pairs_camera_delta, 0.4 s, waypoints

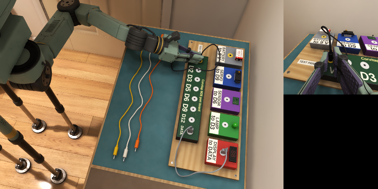R 208 -144 1068, 93 21 31, -3 87 -49, 11. Base. Camera 1786, -1 -48 -88

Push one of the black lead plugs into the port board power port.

position x=+1 y=+0 z=+0 rotation rx=+0.0 ry=+0.3 rz=-0.2 grip=+10 | base forward=+0 left=+0 turn_left=+0.0
